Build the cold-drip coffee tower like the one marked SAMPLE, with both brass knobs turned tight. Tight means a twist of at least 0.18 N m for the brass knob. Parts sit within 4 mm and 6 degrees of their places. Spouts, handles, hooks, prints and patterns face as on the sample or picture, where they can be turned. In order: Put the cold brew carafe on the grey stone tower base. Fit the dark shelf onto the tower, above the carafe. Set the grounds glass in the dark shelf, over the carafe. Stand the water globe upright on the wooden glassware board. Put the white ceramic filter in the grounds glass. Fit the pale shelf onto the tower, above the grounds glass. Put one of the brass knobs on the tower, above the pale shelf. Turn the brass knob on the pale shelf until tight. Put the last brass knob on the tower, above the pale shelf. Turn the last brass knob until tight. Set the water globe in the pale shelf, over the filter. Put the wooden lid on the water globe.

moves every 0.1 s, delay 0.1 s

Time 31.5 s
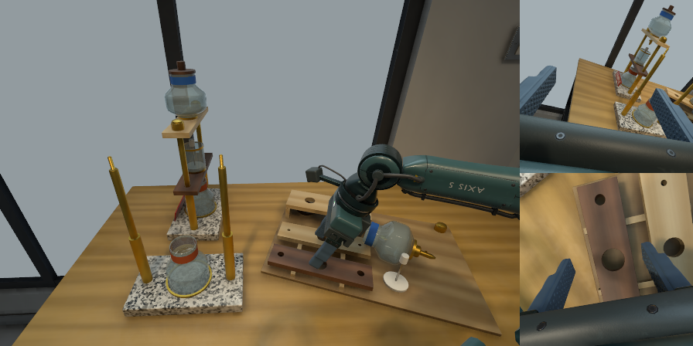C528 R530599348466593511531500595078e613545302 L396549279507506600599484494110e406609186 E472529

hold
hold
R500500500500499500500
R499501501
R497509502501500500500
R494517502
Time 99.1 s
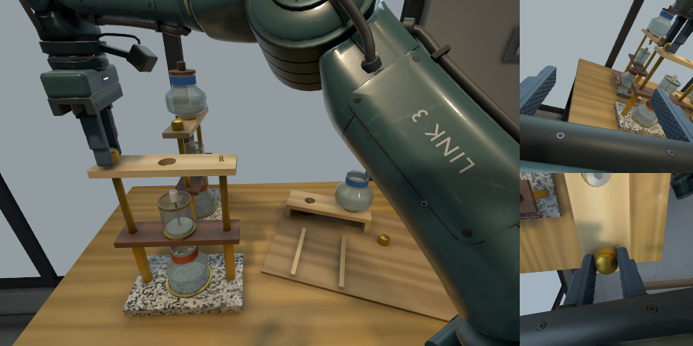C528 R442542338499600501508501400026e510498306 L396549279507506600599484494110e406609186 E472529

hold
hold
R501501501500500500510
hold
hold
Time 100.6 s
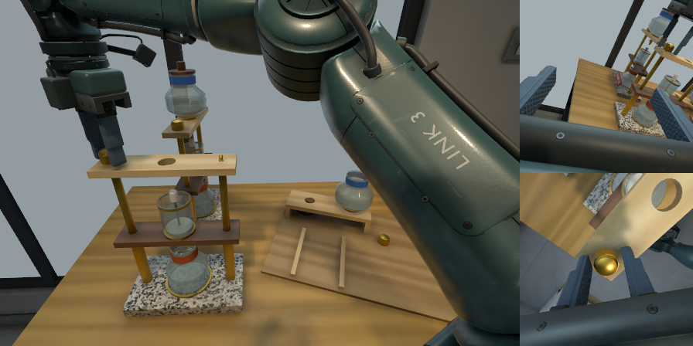C528 R442543338500600501588500453036e511501310 L396549279507506600599484494110e406609186 E472529

R500500500501443500500
R500501501500444500500
R500500501500444500500
R500500500500444500500
R500500499500444500500
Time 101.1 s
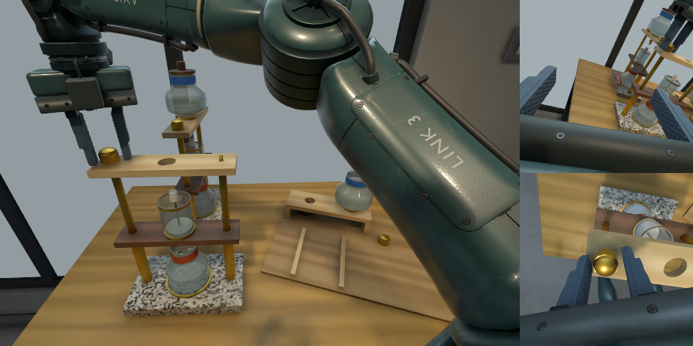C528 R442543339500600501586499551036e511504312 L396549279507506600599484494110e406609186 E472529

R500500500500444500500
R500500500500444500500e500503502
R500500500500444500500
R500500500500443500500
R500500500500444500500
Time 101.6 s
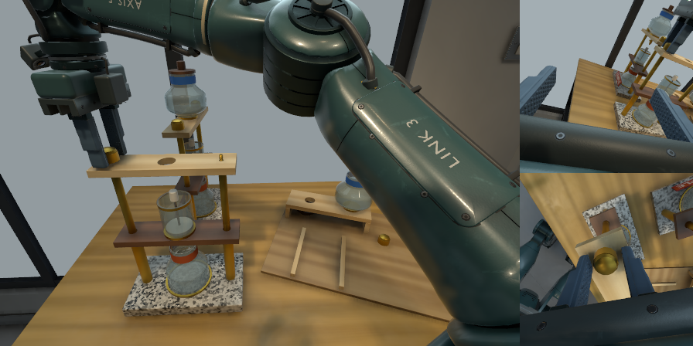C528 R442543338500600501502499600036e511506314 L396549279507506600599484494110e406609186 E472529

R500500500500444500500
R500500500500443499500
R500501501500443499500
R500500500500444500500e500502501
R500500500500444500500
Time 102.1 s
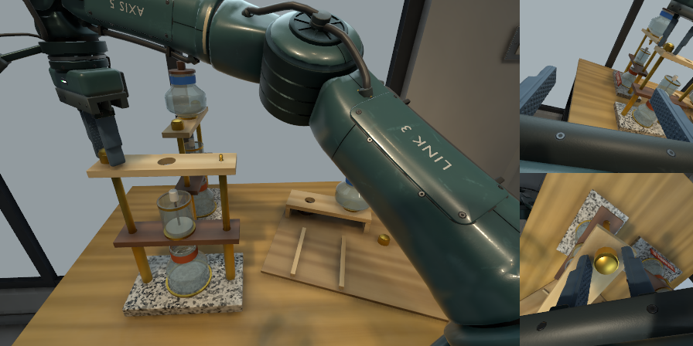C528 R442543338500600501422500563036e511509316 L396549279507506600599484494110e406609186 E472529

R500500500500443500500
R500500500500443500500
R500500500500444500500
R500500500500443499500
R500500500500447499500
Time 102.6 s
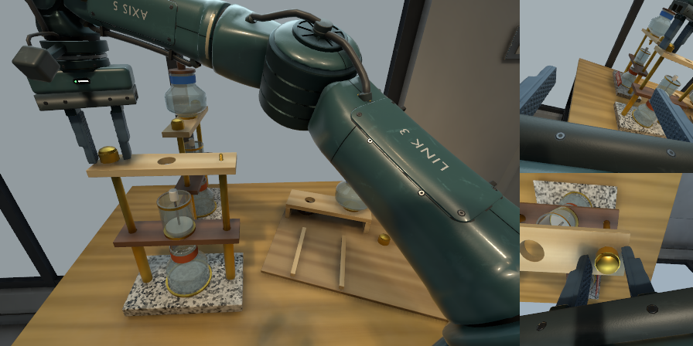C528 R442542338500600501409500458036e511510317 L396548279507506600599484494110e405609186 E472529

R500501500500466500500
R500500500
R500500500500498500500
R499500500500500500492
R500500500
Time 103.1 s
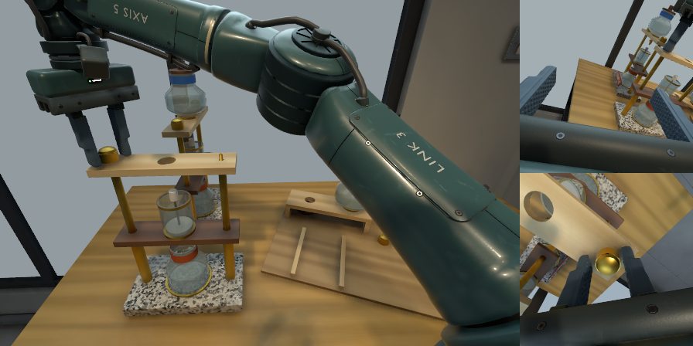C528 R442543338500600501442501419036e511511318 L396548279507506600599484494110e405609186 E472529

R500500500500500500492
hold
R501500501500501500492
hold
R501500501500500500492
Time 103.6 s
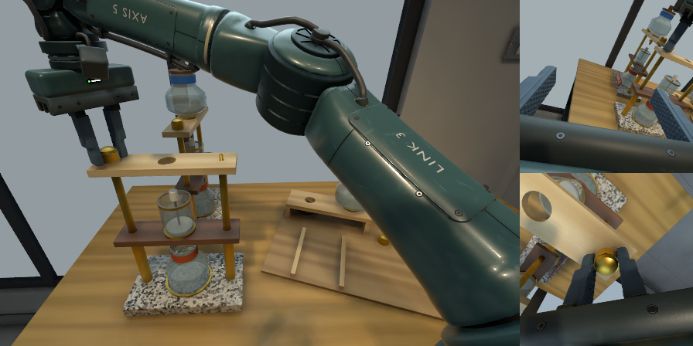C528 R442543338500600501442500419026e511512318 L396548279507506600599484494110e405609186 E472529

hold
hold
R501500501500523500500
R501500501500546500500e501494498
R501500501500556500500
R501500501500556500500
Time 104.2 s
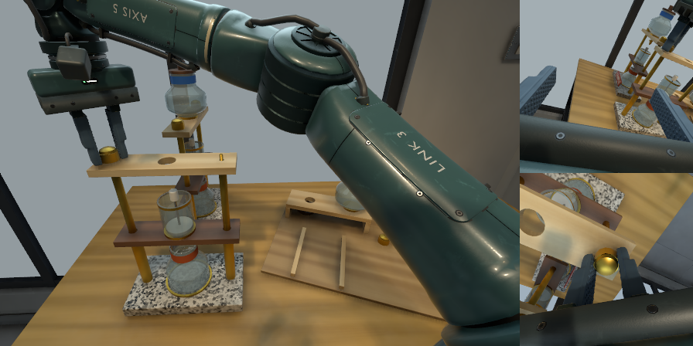C528 R442543338500600501420500440026e511511317 L396549279507506600599484494110e406609186 E472529

R501500501500557500500
R501500501500557500500
R501500501500557500500
R501500501500558500500
R500500501500557500500
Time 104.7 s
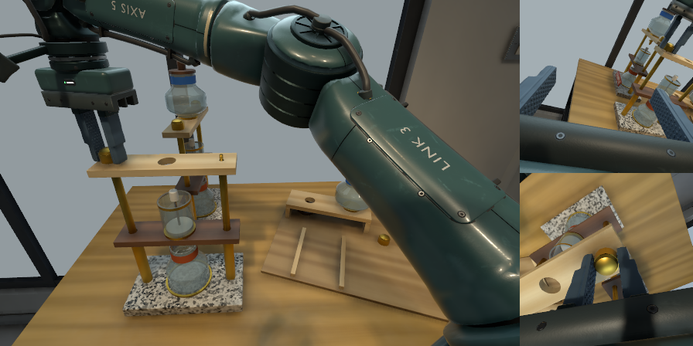C528 R442543338500600501407500536026e511509316 L396549279507506600599484494110e406609186 E472529

R500500501500557500500e501493496
R500500501500557500500
R501500501500557500500
R500500501500557500500
R500500501500557500500
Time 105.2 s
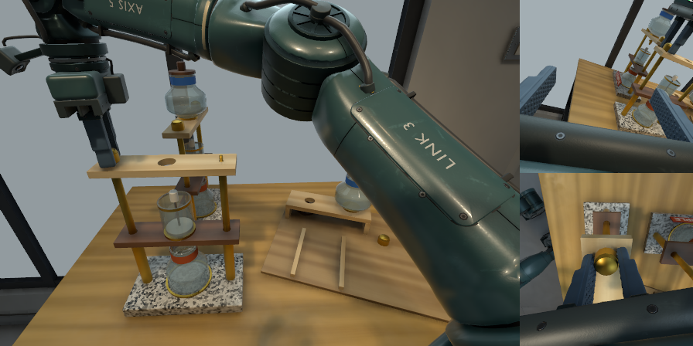C528 R442543338500600501481499598026e511507315 L396549279507506600599484494110e406609186 E472529

R500500501500557500500
R500500501501556500500
R500500501501556500500e500493494
R500500501500557500500
R500500501500556500500
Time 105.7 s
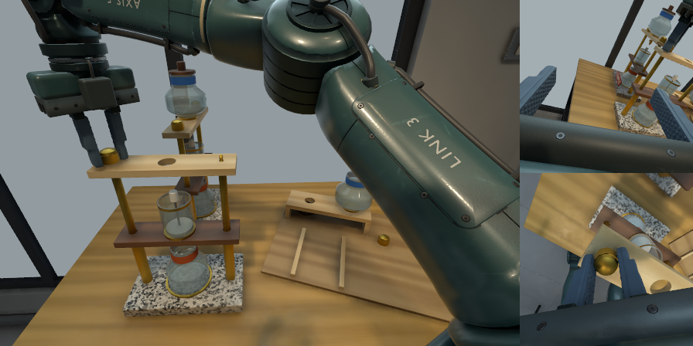C528 R442543338500600501574499567026e511504313 L396549279507506600599484494110e406609186 E472529

R501500501500557500500
R501500501501556500500
R501500501501557500500
R501500501500557500500
R501500501500557500500e497493492
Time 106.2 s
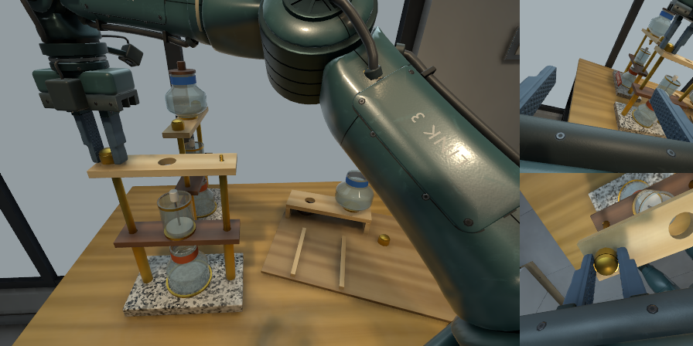C528 R442543338500600501596500474026e511501311 L396549279507506600599484494110e406609186 E472529

R501500501500556500500
R501500501500556500500
R501500501500557499500
R501500501500553499500
R501500501500534500500
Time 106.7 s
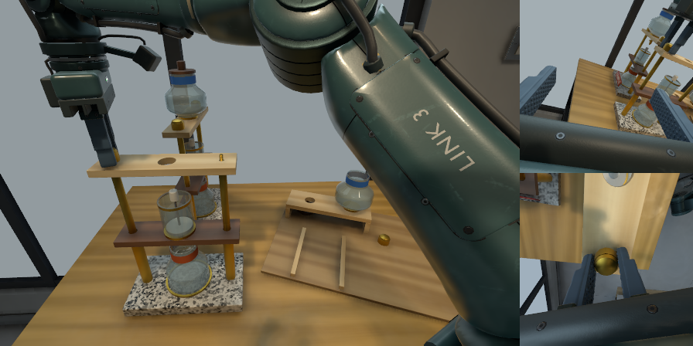C528 R442543338500600501528501404026e510499307 L396549279507506600599484494110e406609186 E472529

R501500501500513500500
R501500501500503500500
hold
hold
R501500501500500500510
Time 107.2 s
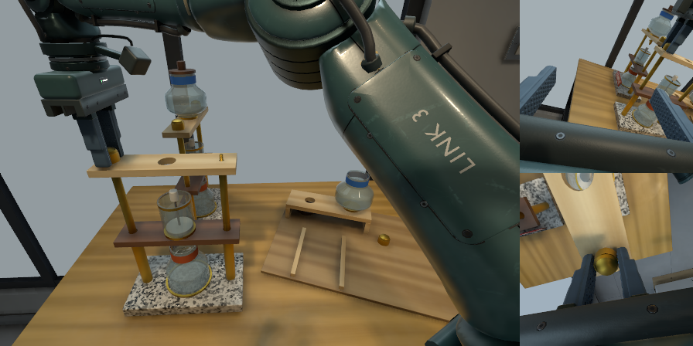C528 R442543338500600501498501400026e510498306 L396549279507506600599484494110e406609186 E472529

hold
hold
hold
R500500499500496500500
R500500500500477500500
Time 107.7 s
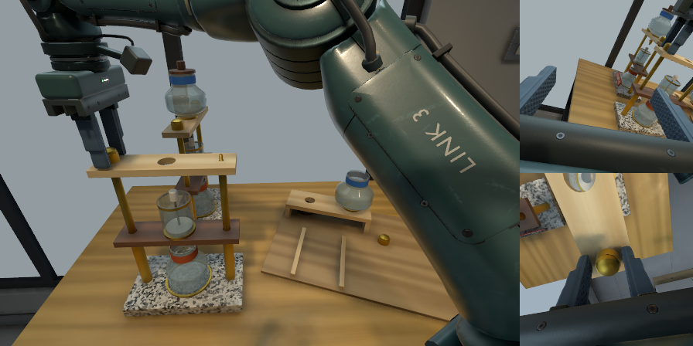C528 R442543339500600501498501400036e510498306 L396549279507506600599484494110e406609186 E472529

R500500500500456500500
R500500500500446500500
R500500500500444500500
R500500500500444500500e500503503
R500500500500444500500
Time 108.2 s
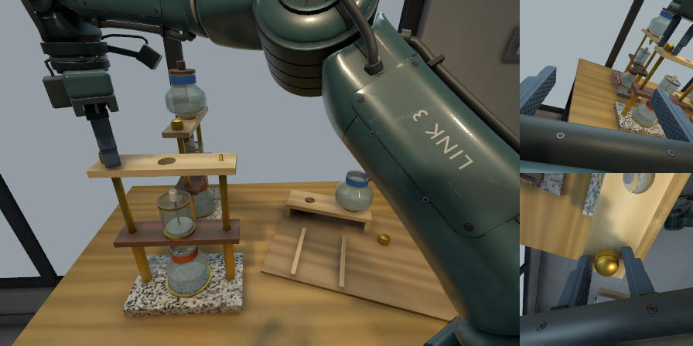C528 R442543338500600501565501424036e511500309 L396549279507506600599484494110e406609186 E472529

R500500500501444500500
R500500500500444500500
R500500500500444500500
R500500500500444500500
R500501500500445500500
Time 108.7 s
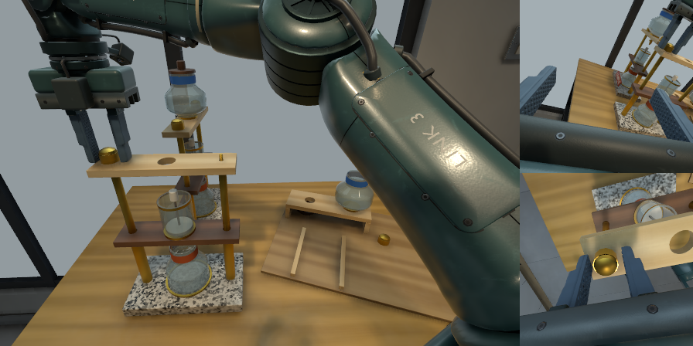C528 R442543338500600501599500515036e511502311 L396549279507506600599484494110e406609186 E472529

R500500500500445500500
R500500500500444500500
R500500500500443500500
R500500500500444500500e500502501
R500500500500444500500
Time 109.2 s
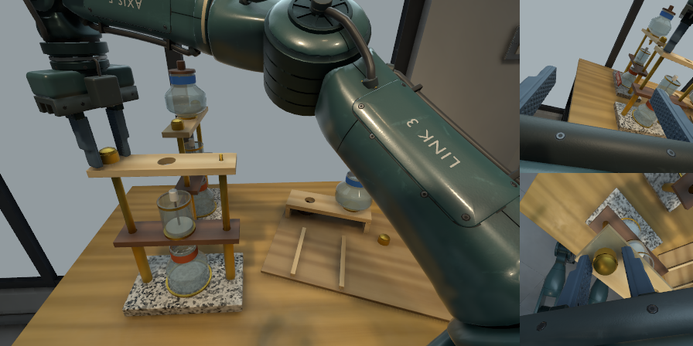C528 R442543338500600501540499592036e511505314 L396549279507506600599484494110e406609186 E472529

R500500500500445500500
R500500500500444500500
R500500501500443500500
R500500500500444500500
R500500500500444500500
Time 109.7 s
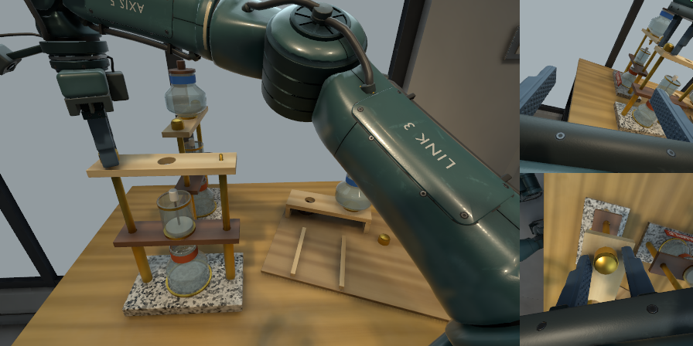C528 R442543338500600501443499582036e511507315 L396548279507506600599484494110e405609186 E472529

R500500500500444500500
R500500500500444500500
R500501500500444500500e500501501
R500500500500444500500
R500500500501444500500
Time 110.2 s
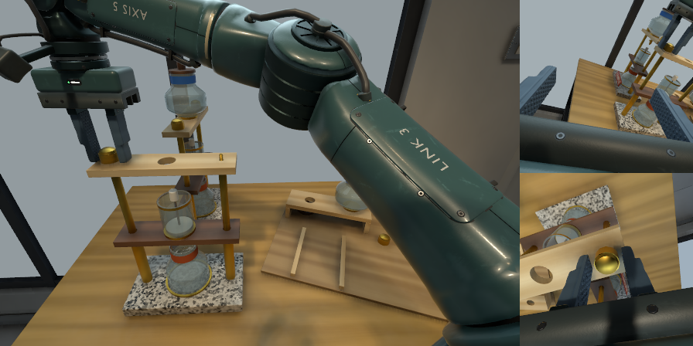C528 R442543338500600501400500495036e511510317 L396548279507506600599484494110e405609186 E472529

R499500499500444500500
R500500500500447499500
R500500500500466499500
R500500500500487500500
hold
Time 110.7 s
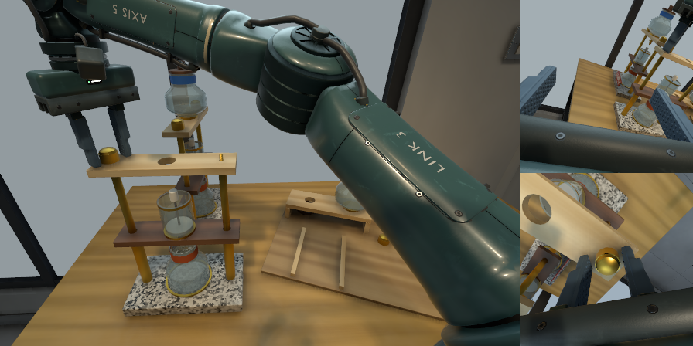C528 R442543338500600501439501421036e511511317 L396549279507506600599484494110e405609186 E472529

R500500500500500500492
hold
R500500500500500500492
R500500500500500500492
hold
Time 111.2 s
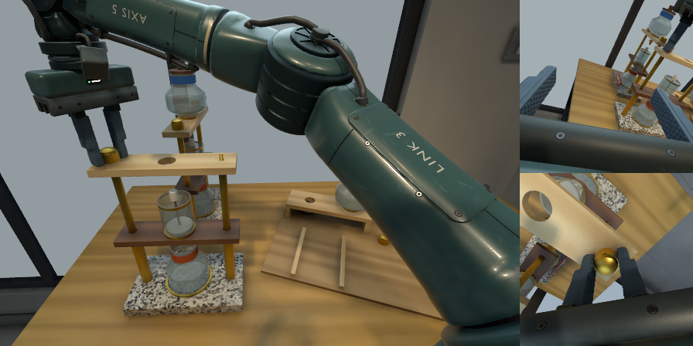C528 R442543338500600501443501418027e511511317 L396549279507506600599484494110e406609186 E472529

hold
R500500501500500500492
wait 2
R501500501501523500500
R501500501501546500500
R501500501500556500500
R500500501500557500500
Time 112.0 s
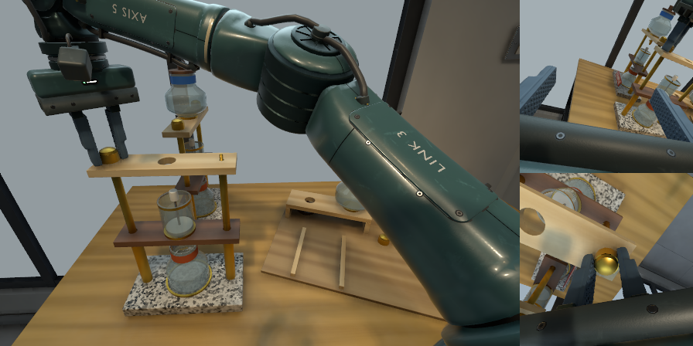C528 R442543338500600501421501439026e511511317 L396549279507506600599484494110e406609186 E472529

R500500501500557500500e501494497
R500500501500557500500
R501500501500557500500
R501500501500557500500
R501500501501558500500
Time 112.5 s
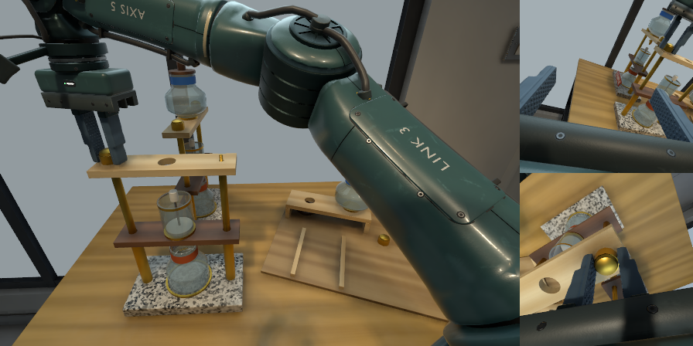C528 R442543338500600501403500525026e511509316 L396549279507506600599484494110e406609186 E472529

R501500501501557500500
R500500501500557500500
R500500501500556500500
R501500501500557500500e501493495
R501500501500556500500
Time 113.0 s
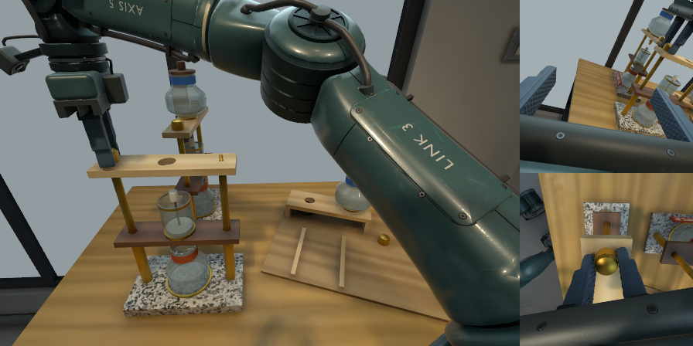C528 R442543338500600501481499598026e511507315 L396549279507506600599484494110e406609186 E472529

R501500501500557500500
R501500501501557500500
R501500501500557500500
R501500501500557500500
R501500501500557500500
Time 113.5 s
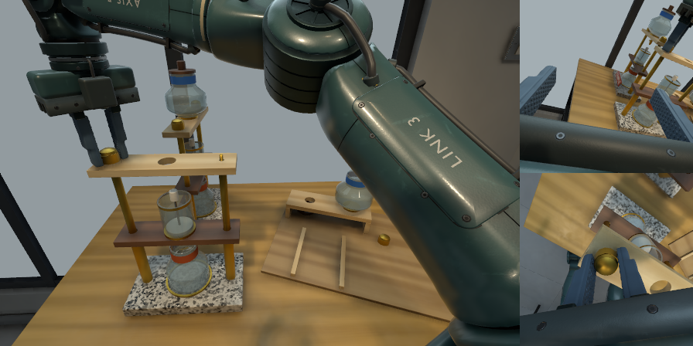C528 R442543338500600501573500568026e511504313 L396549279507506600599484494110e406609186 E472529

R501500501500556500500
R501500501500557500500e498492493
R501500501500557500500
R501500501500557499500
R501500501500556499500
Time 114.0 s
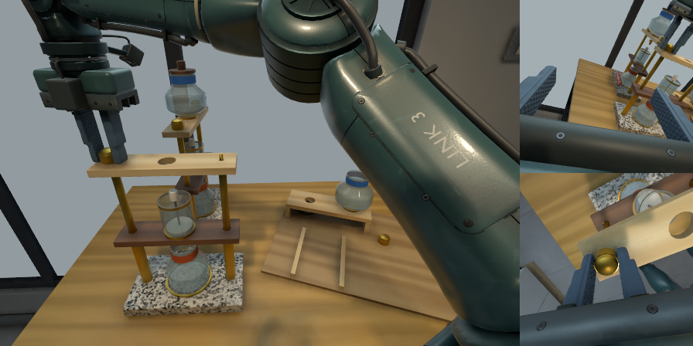C528 R442543338500600501596501473026e511501310 L396549279507506600599484494110e406609186 E472529

R501500501500557499500
R501500501500557500500
R501500501500557500500
R501500501500552499500
R501500501500534499500
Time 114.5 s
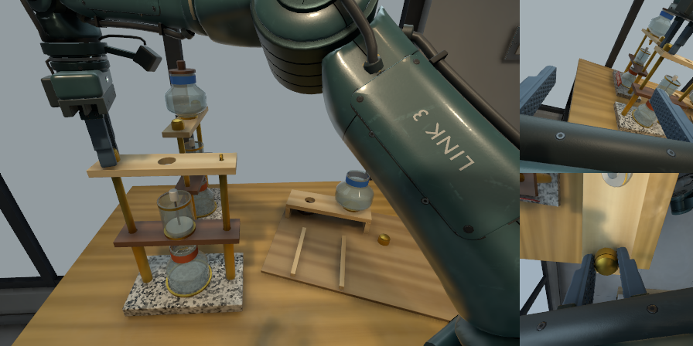C528 R442543338499600501527501404026e510499308 L396548279507506600599484494110e406609186 E472529

hold
hold
hold
R501500501500500500510
hold
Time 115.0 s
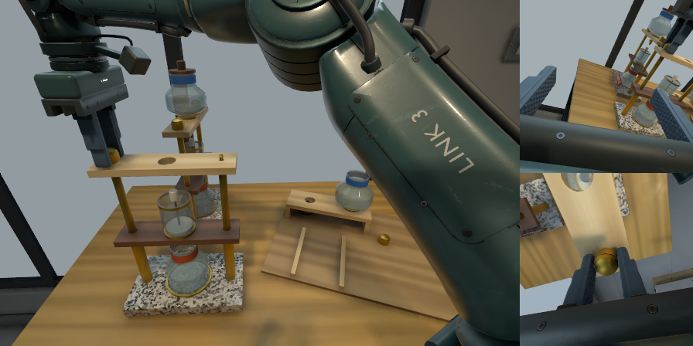C528 R442543338500600501498501400026e510498307 L396548279507506600599484494110e406609186 E472529

hold
hold
R499500499500488500500
R500500500500466500500
R500500500500450500500
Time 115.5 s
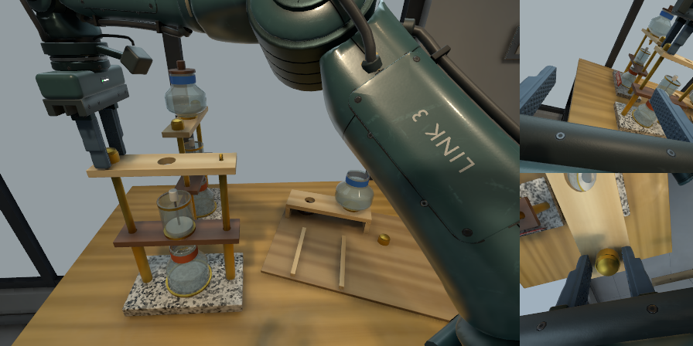C528 R442543338500600501503501400036e510498307 L396548279507506600599484494110e405609186 E472529

R500500500500445500500e501502504
R500500500500444500500
R500500500500443500500
R500501500500444500500
R500500500500444500500
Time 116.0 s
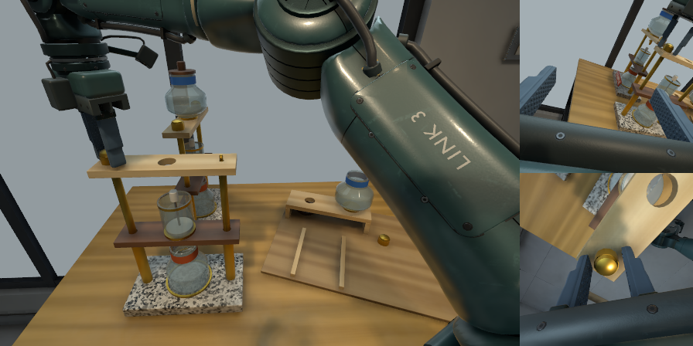C528 R442543338500600501584500446036e511501310 L396549279507506600599484494110e406609186 E472529

R500500500500444500500
R500500500500444500500
R500500500500444500500
R500500500500444500500
R500500500500443500500e500503502
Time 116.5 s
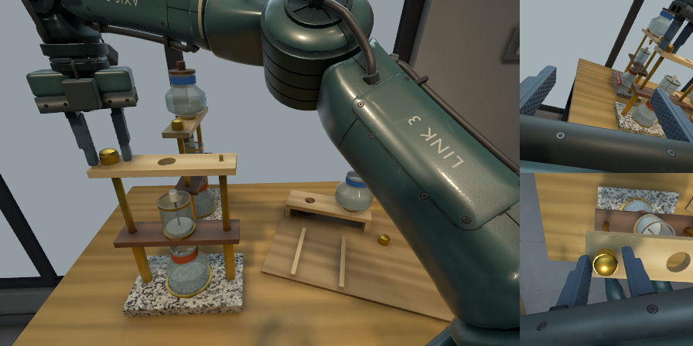C528 R442543338500600501590499543036e511504313 L396549279507506600599484494110e406609186 E472529

R500500500500444500500
R500499500500445500500
R500500500500444500500
R500500500500444500500
R500500500500444500500
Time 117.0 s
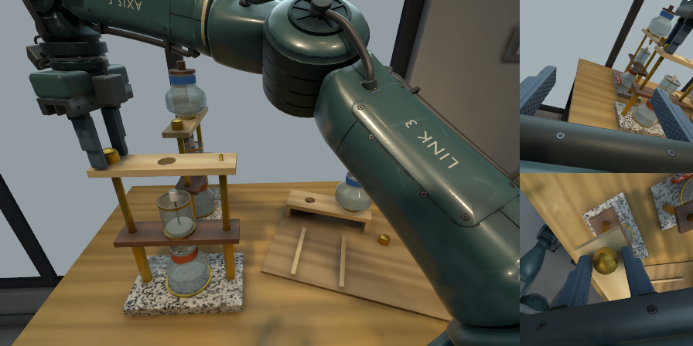C528 R442543338500600501511499599036e511506314 L396549279507506600599484494110e406609186 E472529

R500500500500444500500
R500501500500444500500
R500500500500444500500e499502502
R500500500500444499500
R500500500500444499500
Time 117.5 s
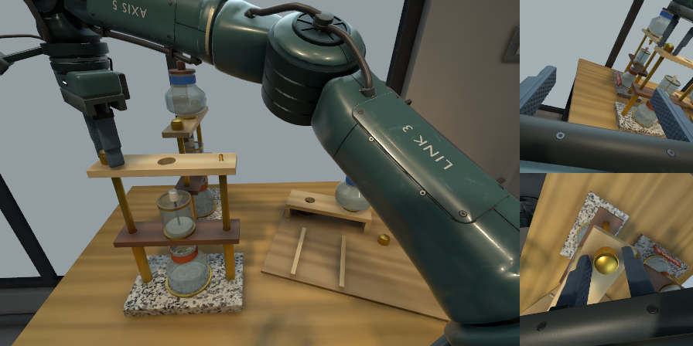C528 R442543338500600501421499561036e512508316 L396549279507506600599484494110e406609186 E472529

R499500500500444500500
R500500500500444500500
R500500500500443500500
R500500500500443500500
R500500500500445499500
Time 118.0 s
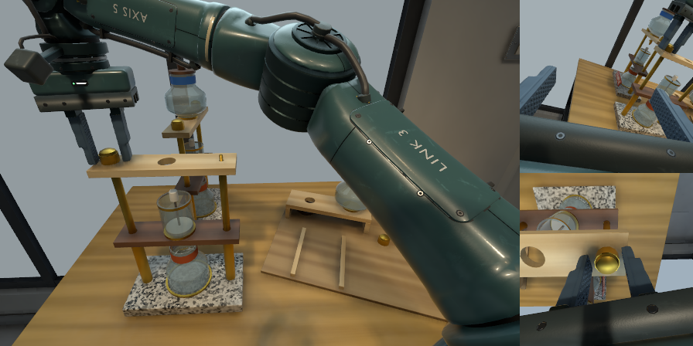C528 R442543338500600501406500465036e511511317 L396549279507506600599484494110e406609186 E472529

R500500500500456499500
R500500500500478500500
hold
R500500500
R499500500500500500492
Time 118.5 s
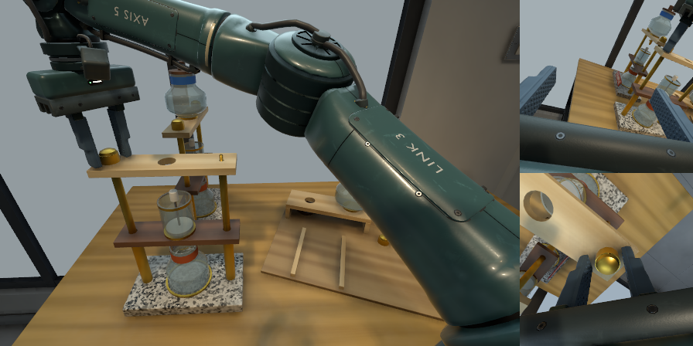C528 R442543338500600501443501418036e511512318 L396549279507506600599484494110e406609186 E472529

hold
R500500500500500500492
hold
R501500500500500500492
hold
R501500500500500500492
hold
